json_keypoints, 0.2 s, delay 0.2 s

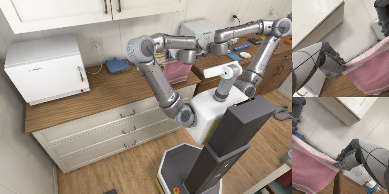R 470 -125 760, 50 0 -87, 87 0 50, 0, tips 17 39 136, 25 56 136, 7 55 137, -11 51 132. L 469 64 759, 51 0 -86, -86 0 -51, 0, tips 16 -38 135, 26 -54 136, 7 -55 136, -11 -52 131. Base. Camera -358 633 1375, 63 -31 -71, -42 -91 3
{"right": {"points": [409.6, -125.0, 863.4, 461.1, -124.8, 754.5, 478.4, -124.7, 764.5], "thumb": [16.6, 39.4, 135.6], "index": [24.7, 55.5, 136.0], "middle": [6.6, 54.9, 137.0], "ring": [-11.3, 51.4, 131.6]}, "left": {"points": [408.6, 64.5, 862.3, 460.5, 64.4, 753.6, 477.9, 64.4, 763.8], "thumb": [16.4, -38.2, 135.5], "index": [25.6, -54.2, 135.8], "middle": [6.9, -54.7, 136.2], "ring": [-11.0, -51.7, 131.4]}, "base": [0.0, 0.0, 0.000]}

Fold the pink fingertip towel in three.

{"right": {"points": [381.6, -125.1, 896.6, 441.1, -124.9, 791.9, 457.6, -124.8, 803.2], "thumb": [19.3, 58.9, 129.3], "index": [22.5, 45.3, 132.0], "middle": [5.9, 47.4, 133.3], "ring": [-11.3, 52.1, 131.5]}, "left": {"points": [380.2, 64.4, 895.6, 439.6, 64.6, 790.8, 456.2, 64.5, 802.1], "thumb": [18.3, -56.6, 129.5], "index": [23.1, -45.3, 132.4], "middle": [5.9, -49.4, 133.5], "ring": [-11.0, -51.9, 131.4]}, "base": [0.0, 0.1, 0.000]}
